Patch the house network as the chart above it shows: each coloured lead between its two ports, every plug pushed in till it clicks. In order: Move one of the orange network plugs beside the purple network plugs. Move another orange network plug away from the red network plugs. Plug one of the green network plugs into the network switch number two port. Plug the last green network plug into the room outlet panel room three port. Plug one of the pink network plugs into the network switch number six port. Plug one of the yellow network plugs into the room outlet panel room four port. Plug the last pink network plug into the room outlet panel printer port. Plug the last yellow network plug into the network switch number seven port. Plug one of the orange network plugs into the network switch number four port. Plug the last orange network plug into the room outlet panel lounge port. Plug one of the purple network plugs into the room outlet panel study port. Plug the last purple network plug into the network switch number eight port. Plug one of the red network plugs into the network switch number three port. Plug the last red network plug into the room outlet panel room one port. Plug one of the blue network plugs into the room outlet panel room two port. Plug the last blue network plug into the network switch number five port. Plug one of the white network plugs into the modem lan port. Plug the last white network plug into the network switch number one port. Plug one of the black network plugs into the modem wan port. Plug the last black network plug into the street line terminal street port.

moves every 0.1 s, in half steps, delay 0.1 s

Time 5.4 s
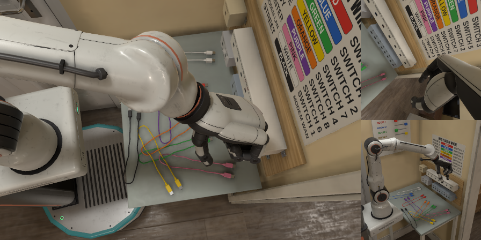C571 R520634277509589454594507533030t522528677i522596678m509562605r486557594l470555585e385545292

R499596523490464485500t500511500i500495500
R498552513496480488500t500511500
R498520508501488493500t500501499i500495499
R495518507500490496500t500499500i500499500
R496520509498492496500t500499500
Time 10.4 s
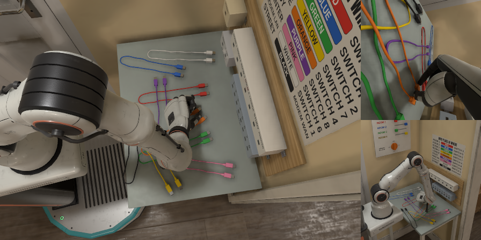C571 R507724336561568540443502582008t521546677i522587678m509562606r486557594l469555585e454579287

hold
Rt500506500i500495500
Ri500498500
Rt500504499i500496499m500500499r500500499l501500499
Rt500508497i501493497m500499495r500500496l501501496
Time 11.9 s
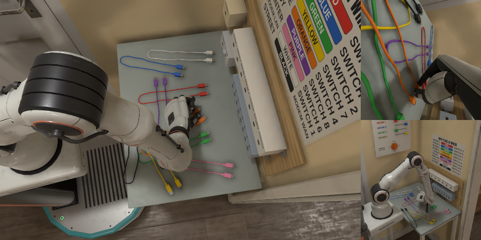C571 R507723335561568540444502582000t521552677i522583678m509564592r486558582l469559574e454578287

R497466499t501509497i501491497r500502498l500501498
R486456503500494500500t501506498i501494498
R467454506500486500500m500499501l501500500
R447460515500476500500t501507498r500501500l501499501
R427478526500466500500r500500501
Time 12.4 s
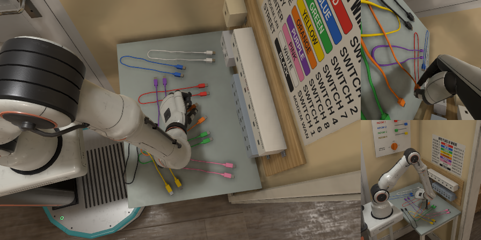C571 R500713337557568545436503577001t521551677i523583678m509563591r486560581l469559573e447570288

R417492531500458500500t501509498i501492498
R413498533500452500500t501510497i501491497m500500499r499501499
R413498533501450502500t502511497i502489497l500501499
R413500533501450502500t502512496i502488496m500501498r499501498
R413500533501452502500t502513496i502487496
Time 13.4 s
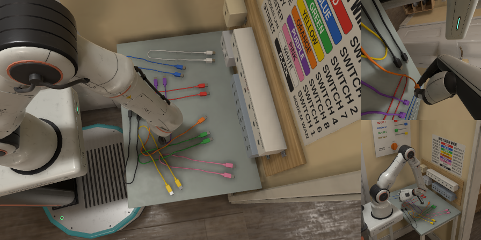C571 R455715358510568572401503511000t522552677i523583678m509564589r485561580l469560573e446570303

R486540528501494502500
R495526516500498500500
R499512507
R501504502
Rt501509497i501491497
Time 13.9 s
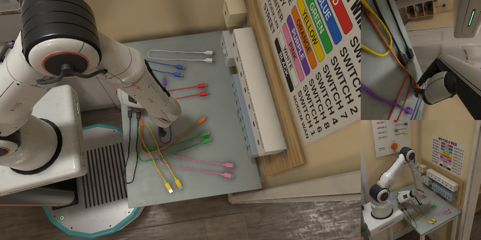C571 R453723364506568573400503506000t522552677i523583678m509564589r485561580l469560573e450576310

Rt501506499i500494499
Rm500499501r500500501l501499501
Ri501494498m500499502
Rm500499503r500499502l501499502
R499500498
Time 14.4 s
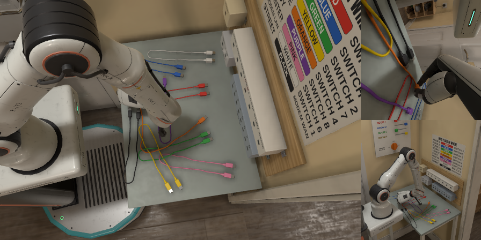C571 R453723363506568573400503506001t521551677i522583678m509563590r485561581l469559573e450577310

R499504498
hold
hold
hold
Rt501504499i501496499
Rt500501500i500499500
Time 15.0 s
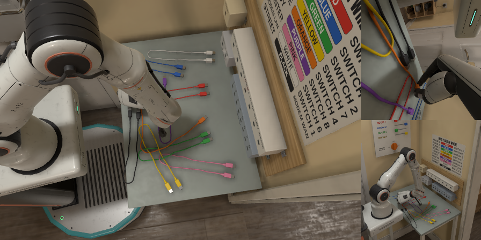C571 R453724363506568573400503506001t522551677i522583678m509563592r485560582l469558575e451577310

Rt500499500i500501500
Rt500498500i500501500
Rt500498500i500502500
Rt500497500i499503500
Rt500497500i499504500
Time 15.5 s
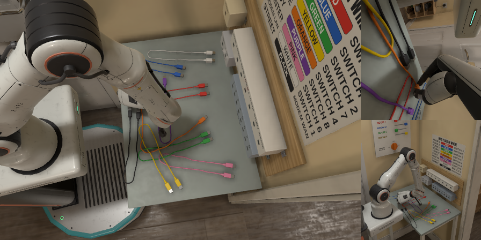C571 R453724363506568573400503506004t521549677i523585678m509563592r485560582l469558575e451577310

Rt500496500i499502500m500500503r500499503l500499502
Rr501497505
Rt500499500i500499500m500497507r501496505l501496505
Rt500500499m499498506r500497505l501497505
R499496498t500501499m499498506r500500503
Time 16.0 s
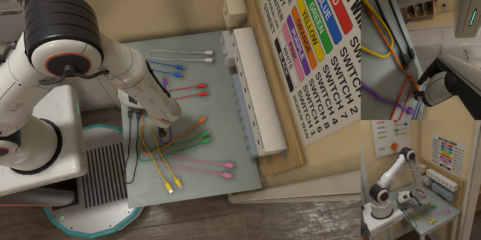C571 R453724363506568573400503506009t521545677i522588679m510562596r486557587l469557577e451577310

R499494498r500500503l501500503
R499488494m500500503r500500503l501500502
R498484488m500501503r500500503l501500502
R498478480r500501502l500501502
R497476479m500501502r500501502
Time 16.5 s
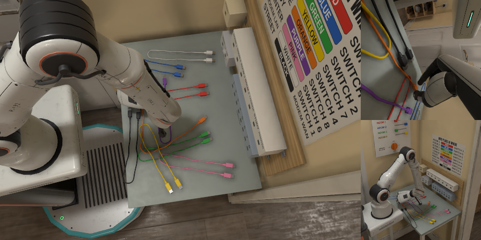C571 R453722362506568573400503506007t521546676i522587678m509560603r486556592l470554583e450575309

R498482483m500501502l500501501
R499490489
R499496494
hold
hold
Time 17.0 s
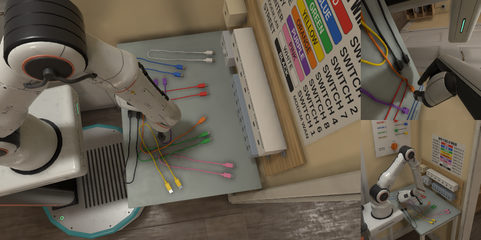C571 R452718358506568573400503506008t521546676i522587678m509562606r486557594l470555584e447572306

R499490498
R499480498
R504462495500502500500
R514450492500508500500
R539456476499522503500
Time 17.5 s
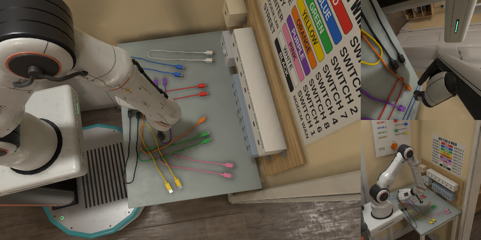C571 R453712358507569572400503507008t521546676i522587678m509562606r486557594l470555584e444569305

R568472458497538504500
R587492442498546505500
R591506437500546504500
R596510439502544499500
R599508439501540497500
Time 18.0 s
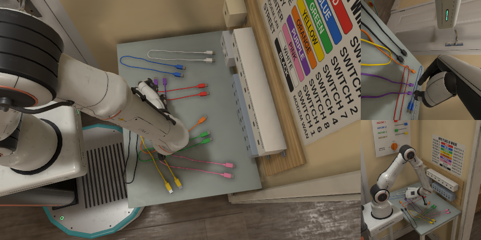C571 R475708344530570565409499542008t521546676i522587678m509562606r486557594l470556584e443566293

R603506437500538496500
R597504440499538494500
R592512443497536495500
R586522449498532496500
R564536472498524496500
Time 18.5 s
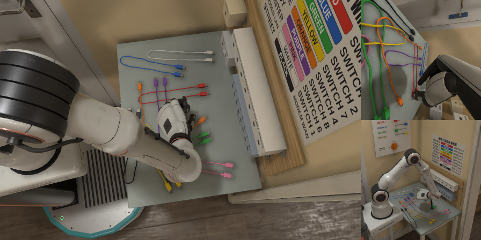C571 R503711327551569551429501570008t521546676i522587678m509562606r486557594l470556584e447571283

R540544494498514496500
R521538505
R509524504
R500510504
hold
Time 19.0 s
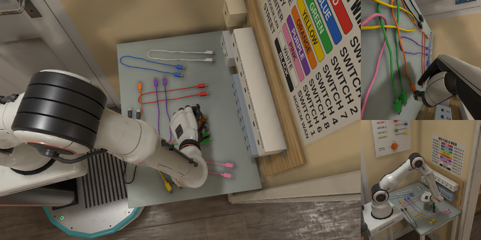C571 R511720325556569546435502576008t521546676i522587678m509562606r486557594l470556584e454579281

hold
hold
R505500504
R511500508
R508508507
R501514502
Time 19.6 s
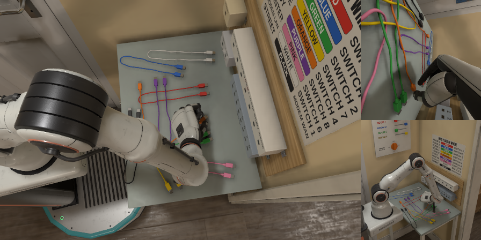C571 R513720326557569546435503576008t521546676i522587678m509562606r486557594l470556584e454580281

R497516499
R499512498
R499508498
R497504499
R498502501
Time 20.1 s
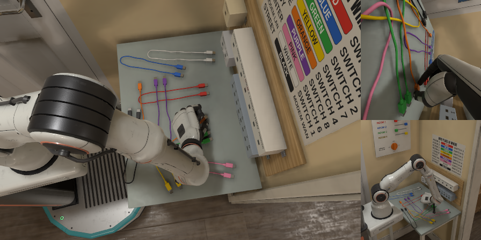C571 R513724327556568546435502576008t521546676i522587678m509562606r486557594l470556584e456583281

hold
Ri500501500
hold
Rt500502500i500497500
Rt500504500i500495500
Rt500504500i501495500
Rt500504500i501493499
Rt500504500i501493499
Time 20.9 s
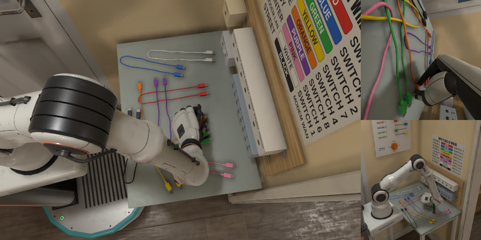C571 R513724327556568546435502576003t521549676i522585679m509562606r486557594l470556584e457583281

Rt500499500i501497499
Rt500503499i501494498m500500499r500500499
Rt501507498i502491497m500500495r500500496l500500497
R499502498t501509497i502490497l501501496
Rm500500495r500500496
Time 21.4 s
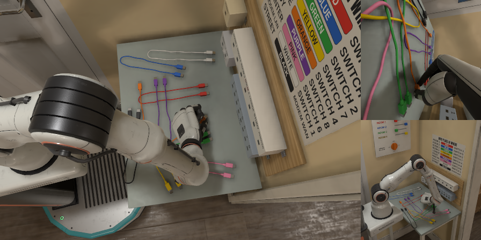C571 R513724327556568546435502576002t521550676i522583678m509562604r486557593l470556584e457583281

R499504498m500500495r500500496l501501496
Rr500500496
Rm500500496r500500496l500501497
Ri502490497m500500496r499501496l500501497
hold
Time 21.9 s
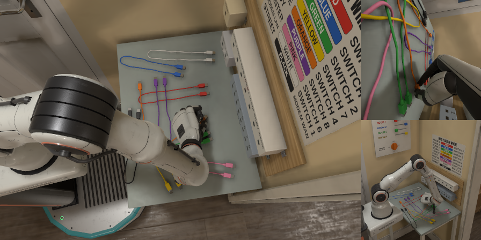C571 R513724327557568546435502576000t522551676i522583678m509562597r486557586l470557578e457583281

Rm500500496r500501496l500501497
R499502498t501508498i502488497m500500496r500501497l500501497
R499498498t501510497i502486496m500501496
R499490498m500501497r499502498l500501498
R497474499t501512497
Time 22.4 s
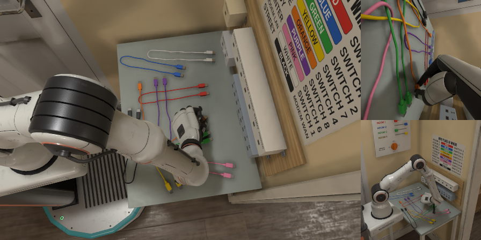C571 R513724327557568546435502576000t521551676i522582679m509563591r486558581l469559573e457583281

R491458500500498500500t501508498i501492497r500502499
R472458504500486500500t501505499i501495498r500502499
R453466510500474500500m500500501r500501501l501499501
R434484520502462499500t501507498i501493498
R419498528502452499500t501508498i501492498
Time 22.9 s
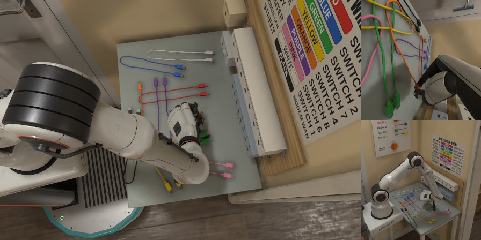C571 R507715328552568551428503569002t521550676i523582678m509564590r486560580l469559572e452576282

R416504530500450500500t501510497i501491497r499501499
R423508530499452503500t502511497i502489497m500500499l500501499
R452522533499468503500t502512496i502488496
R477538533501482502500i502488496
R493536524
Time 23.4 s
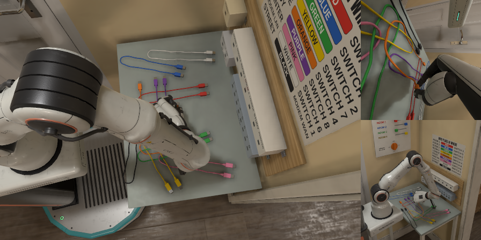C571 R488717337529568567407503537001t521551676i523582678m510564590r485561580l469560572e453578288

R500522513500498500500
hold
Rt501511497i501490497
R499498498t501507498i500494498
Rt501505499i500495499m500500501l501499501
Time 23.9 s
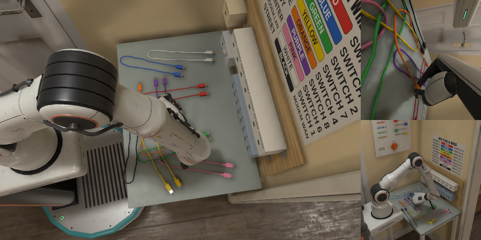C571 R487723341526568568406503533001t522550676i523581678m510564589r485561580l469560572e457582291

Rm500500502r500499501
R498502501i501494498r500499502l501499502
Rm500499502
R499502498
R499500498
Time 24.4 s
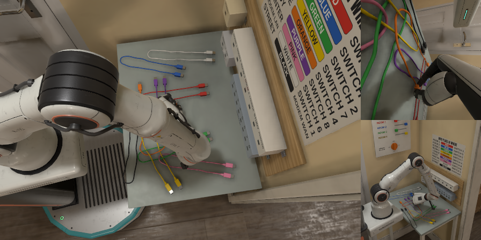C571 R487724341526568568406503533002t522550676i523582678m510563591r485560582l469558574e457583291

hold
hold
hold
Rt500503499i500497499
Rt500501500i500499500
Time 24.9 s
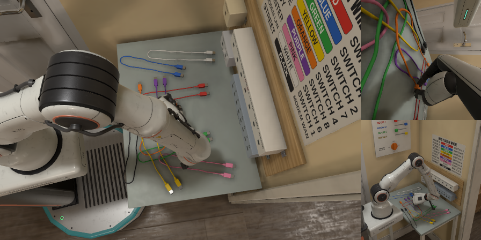C571 R487724341526568568406503533002t522550676i523582678m510563592r485560582l469558574e457583291

Rt500499500i500501500
Rt500498500i500502500
Rt500498500i500502500
Rt500497500i499503500
hold
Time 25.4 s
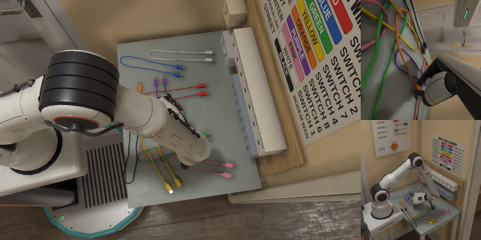C571 R487724341526568568406503533005t521547677i523584678m510563592r485560582l469558574e457583291

Rt500499500i499503500m500500503r500499503l500499502
Ri500502500m500497506r500498507l501497504
Rm500496506r500499505l501497505
Rm499497506r500500505l501498504
R499496498m499500503r500500503l501499504
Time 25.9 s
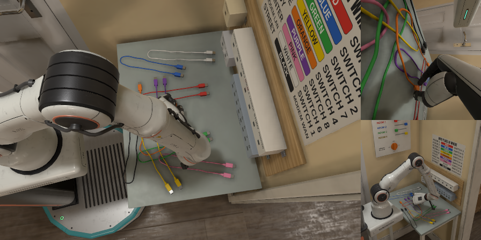C571 R487724341526568568406503533007t521545677i522587678m510560598r486558588l469556578e457583291

R498490496m499500503r500500503
R497486495m500501503r500500503l501500503
R494482489
R492478481r500499502l500501502
R490478478m500501502
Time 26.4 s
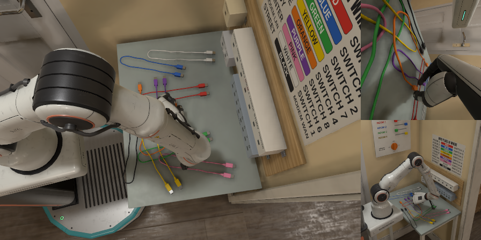C571 R487721340526568568406503534007t521545677i522587678m509559603r486558592l470555583e456581290

R493484483m500501502r500499501
R495492491m500502502
R498496496
hold
hold
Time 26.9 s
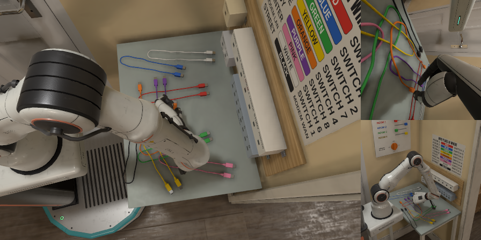C571 R486718336526568568406503534008t521545677i522587678m509562605r486557594l469555584e454578288

hold
R497490499
R500476500
R502458499501506502500
R503448501501514506500
R510454497500534513500
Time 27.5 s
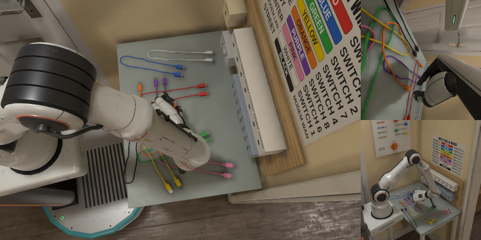C571 R486712336528569567407501537008t521545677i522587678m509562605r486557594l470555584e451575288

R518472495501556522500
R522488490502568529500
R525498487505572529500
R525502487507572530500
R525504487510572531500
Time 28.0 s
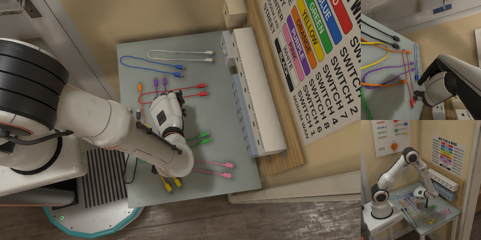C571 R493707333543576548442483580008t521545677i522587678m509562605r486557594l470555584e444568284

R527502490513572532500
R529500491514570531500
R529500491515570528500
R527500490516570525500
R526502486519572526500
